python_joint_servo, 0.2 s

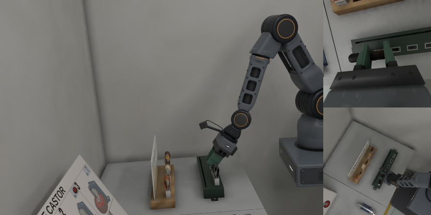R joints -19 20 138 29 -18 163, 456 104 104, 61 5 -79, 9 -100 1, 30. Torso joints 559. Camera 451 1373 602, 13 -97 -22, -99 -11 -10
arm.servo_j([-0.324, 0.356, 2.417, 0.498, -0.306, 2.845])
arm.gripper.move(0.030)
torso.move(0.559)

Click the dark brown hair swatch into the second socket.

arm.servo_j([-0.324, 0.396, 2.410, 0.453, -0.335, 2.893])
arm.gripper.move(0.000)
